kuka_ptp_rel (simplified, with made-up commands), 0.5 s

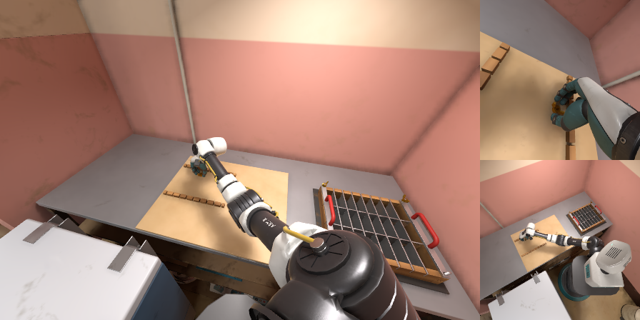R joints 44 20 59 30 -69 -26, 639 -379 25, 0 0 -100, 97 24 0, 26, tips 15 26 124, 24 67 126, 6 67 126, -10 40 66, -21 39 60. Torso joints 358. Base. Head -45 38. Camera 68 -66 630, 53 -56 -64, -71 -70 2

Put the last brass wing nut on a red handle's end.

PTP_REL {A1 0.03, A2 -0.01, A3 -0.05, A4 -0.01, A5 0.01, A6 -0.01}
GRIP(8.7)
SET_thumb({thumb_x 0.1, thumb_y 3.7, thumb_z 0.0})
SET_index({index_x 0.1, index_y -6.0, index_z -0.6})
SET_middle({middle_x 0.0, middle_y -5.6, middle_z -0.6})
